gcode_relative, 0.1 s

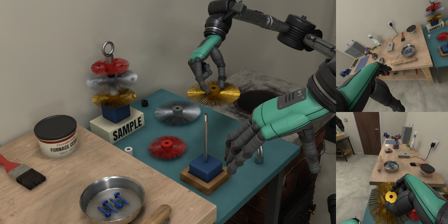R 516 -46 260, -35 39 -85, 74 67 0, 17, tips 16 25 124, 15 68 125, 6 45 63, -10 43 56, -22 41 51. L 361 403 385, 0 0 -100, -100 0 0, 96, tips 15 12 123, 21 -106 124, 4 -106 125, -13 -107 122, -28 -104 102. Base. Camera 380 930 793, 22 -82 -52, -97 -23 -5

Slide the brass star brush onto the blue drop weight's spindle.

T1 G91 G1 X2.6 Y15.8 Z-1.2 A-0.1 B0.1 C1.1 S1.5
